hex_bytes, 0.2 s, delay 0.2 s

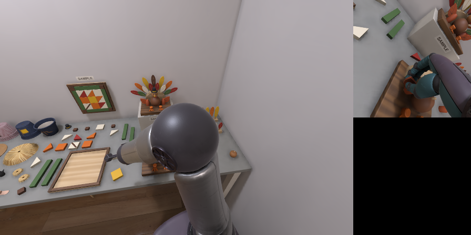R -171 601 412, 18 98 11, -16 -8 98, 1, tips 15 38 124, 24 54 125, 6 54 125, -10 42 56, -22 42 51. Base. Head -20 40. Camera 681, 0 64 77, 100 0 0

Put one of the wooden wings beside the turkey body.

80F7FD84C800800800FFA800800800800800800800800800800800800800800800800800800800800
